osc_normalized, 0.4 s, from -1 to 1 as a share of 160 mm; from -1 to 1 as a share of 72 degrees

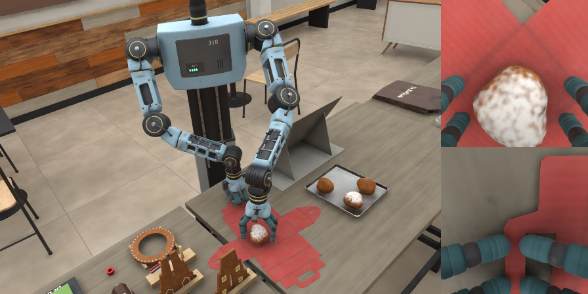R 335 44 -6, 0 0 -100, 93 37 0, 6, tips 19 -10 108, 19 11 109, -19 11 109, -19 -10 108. L 553 87 31, 20 -8 -98, -35 -94 0, 84, tips 19 50 131, 19 -50 131, -19 -50 131, -19 50 131. Base. Camera 1357 -56 939, -83 5 -55, 13 99 -10

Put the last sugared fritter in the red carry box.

[0.000, 0.000, 0.000, 0.000, 0.000, 0.000, 1.00, 0.000, -0.002, 0.006, 0.000, 0.000, 0.000, 0.000, -0.009, -0.011, 0.000, 0.000, 0.000, -0.038, 0.025, 0.332, 0.000, 0.000, 0.000, -0.51, 0.000, 0.000, 0.000, 0.000, 0.000, 0.000, 0.000, 0.000, 0.000, 0.000, 0.000, 0.000, 0.000, 0.000, 0.000]
